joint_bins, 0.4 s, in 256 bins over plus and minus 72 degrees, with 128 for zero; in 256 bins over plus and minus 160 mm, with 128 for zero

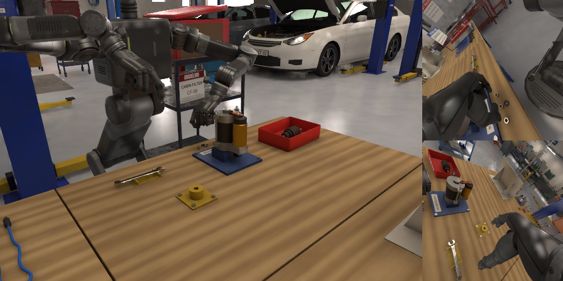R joints 126 73 -114 126 -91 58 -156, 402 -246 1082, 0 0 -100, 87 50 0, 92, tips 15 -7 124, 24 100 125, 6 100 125, -10 40 66, -22 39 59. L joints 63 49 -83 119 88 -54 -35, 314 78 876, 0 -1 -100, 13 99 -1, 16, tips 17 -25 107, 17 -68 108, 6 -44 74, -10 -40 66, -22 -39 59. Torso joints 323. Base. Camera 1147 -740 1312, -64 66 -39, 72 69 -2

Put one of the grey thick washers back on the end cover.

128 128 128 128 128 128 128 245 128 128 128 128 128 128 128 128 128 128 128 128 128 128 128 121 126 125 121 124 134 122 42 128 128 128 128 128 128 128 128 128 128 128 128 128 128 128 128 128 128 128
